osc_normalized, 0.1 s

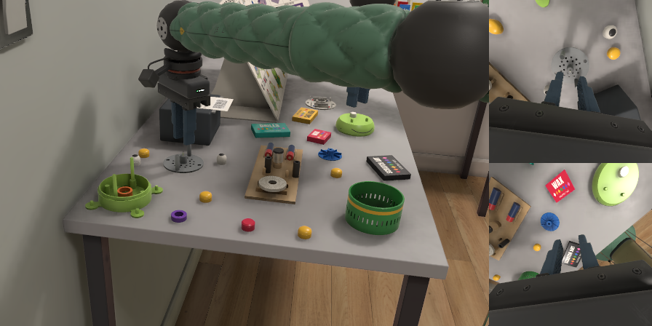R 575 -150 119, 0 0 -100, -74 -67 0, 28. L 924 -76 62, 0 0 -100, 59 -81 0, 25. Camera 862 858 474, -6 -89 -45, -100 4 4

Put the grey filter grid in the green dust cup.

[0.000, 0.000, 0.000, 0.000, 0.000, 0.000, 0.49, 0.000, 0.002, -0.045, 0.000, 0.000, 0.000, 0.54]
